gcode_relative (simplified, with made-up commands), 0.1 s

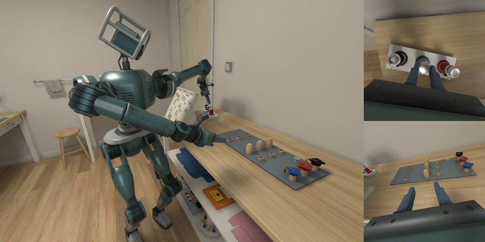R 504 146 163, 17 91 -39, 98 -19 -2, 48. L -38 768 120, 21 25 -95, 77 -63 0, 26. Base. Camera 881 -393 484, -70 62 -34, 68 73 -5

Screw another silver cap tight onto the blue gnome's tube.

T2 G91 G1 X0.7 Y0.6 Z-0.1 A-2.6 B2.0 C0.0 S16.2
